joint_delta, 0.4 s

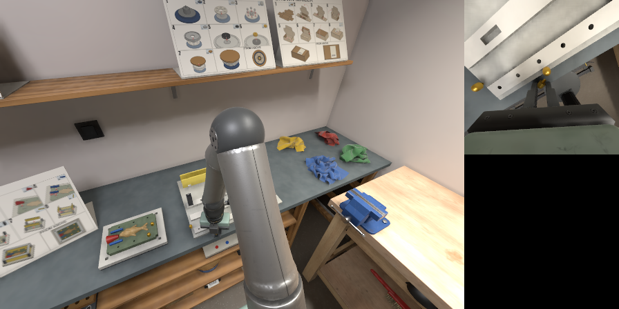R joints 4 32 5 131 -10 18 38, 415 2 876, 0 0 -100, -47 -88 0, 16. Torso joints 578. Base. Camera 12 114 1604, 73 -33 -60, -41 -91 0

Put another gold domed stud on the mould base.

R477459529488497555484497 B500500500
